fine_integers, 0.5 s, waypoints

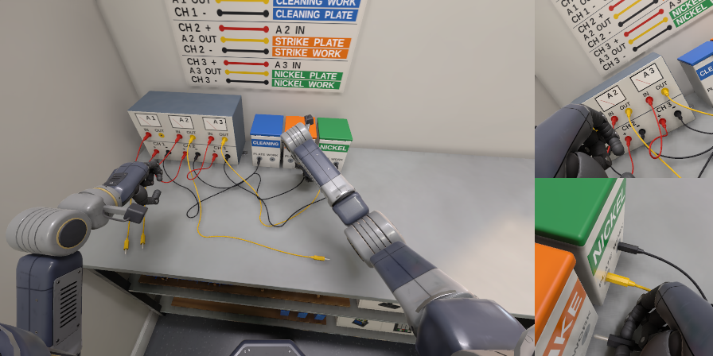R 682 -135 36, 49 25 -84, -16 -91 -37, 1, tips 18 35 106, 19 56 108, 7 44 65, -10 42 58, -22 41 52. L 472 271 181, 47 -15 -87, -88 0 -48, 10, tips 18 -29 107, 18 -65 108, 6 -44 74, -10 -40 66, -21 -39 60. Base. Head 0 46. Camera 114 1 581, 70 0 -72, 0 -100 0
68156,-13454,3568,-27086,3593,-6687,68,1766,3453,10618,1896,5619,10834,669,4423,6533,-963,4211,5767,-2187,4070,5246,47178,27075,18052,-19541,20293,-6551,998,1787,-2926,10659,1767,-6467,10805,644,-4382,7383,-967,-4014,6583,-2092,-3905,5962,0,0,0,-9,7991

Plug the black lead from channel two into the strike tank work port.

68978,-13311,3606,-27052,4182,-6623,0,1816,3782,10488,1953,5226,10639,669,4421,6566,-972,4210,5777,-2165,4064,5271,47184,27063,18050,-19544,20294,-6553,976,1793,-2909,10661,1765,-6471,10800,641,-4401,7380,-971,-4006,6537,-2065,-3910,5974,-2,-1,1,-14,8007
